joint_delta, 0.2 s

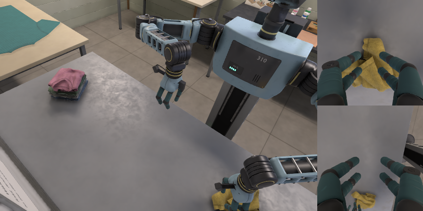R joints 90 51 -77 118 -84 102 67, 407 -171 222, 0 0 -100, -100 0 0, 40, tips 19 -28 131, 19 28 131, -19 28 131, -19 -28 131. L joints 79 44 -87 90 -98 86 -92, 515 210 85, 0 0 -100, -74 -67 0, 34, tips 18 25 131, 19 -25 131, -19 -25 131, -19 24 131. Torso joints 680. Base. Camera 883 108 787, -56 -38 -74, -64 77 9

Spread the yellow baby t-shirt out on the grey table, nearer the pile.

R500500500500500500500501t500500500i500500500m500500500r500500500 L490490493485493486452501t500500500i500500500m500499500r500500500 B500500500
